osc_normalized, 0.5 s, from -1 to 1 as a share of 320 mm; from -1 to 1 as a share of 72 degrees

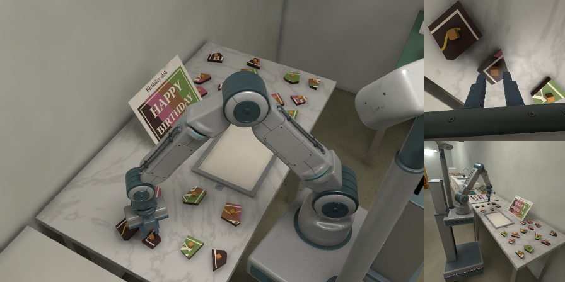R 440 320 55, 0 0 -100, -51 -86 0, 25. Base. Camera -106 705 1124, 43 -53 -73, -78 -63 0

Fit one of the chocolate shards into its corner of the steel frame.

[0.000, -0.001, -0.029, 0.001, 0.000, -0.009, 0.55, 0.000, 0.000, 0.000]
